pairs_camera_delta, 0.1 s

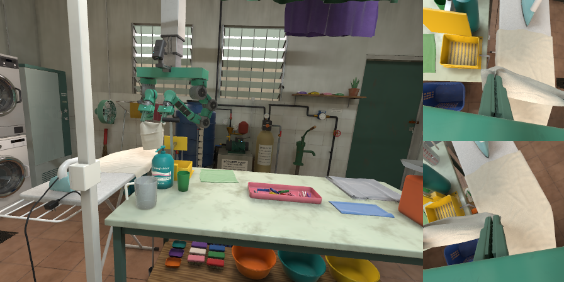R -521 -142 1534, -18 92 -34, -96 -10 25, 2. L -361 -126 1493, -18 92 -34, -96 -10 26, 2. Base. Camera 488, 5 -98 -18

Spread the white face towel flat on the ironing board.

R: position x=+0 y=+0 z=+0 rotation rx=+0.0 ry=+0.0 rz=+0.1 grip=+3 | L: position x=+0 y=+0 z=+0 rotation rx=+0.0 ry=+0.1 rz=+0.1 grip=-2 | base forward=+0 left=+1 turn_left=+0.0
